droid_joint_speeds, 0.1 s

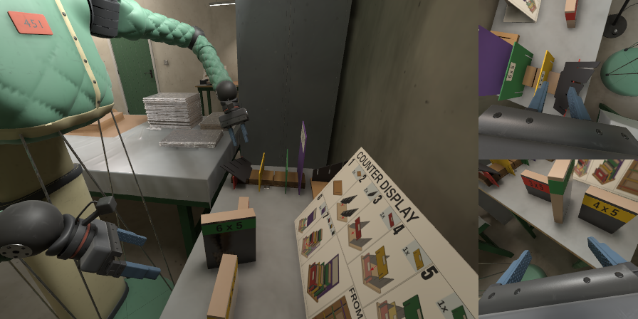R joints -33 27 -5 138 -146 57 -30, 414 -204 108, 54 45 -71, 72 -68 12, 110. L joints 67 79 -104 132 -128 37 -26, 522 320 171, 33 -38 -87, -94 -6 -33, 38. Torso joints 928. Base. Camera 696 -493 500, -20 88 -44, 98 20 -4

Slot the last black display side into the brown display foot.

[0.01, 0.00, 0.00, -0.01, 0.00, 0.00, 0.00, 0.00, -0.34, 0.11, -0.02, 0.02, -1.00, -0.34, 0.39, 0.65, 0.000, 0.000, 0.000, 0.00]
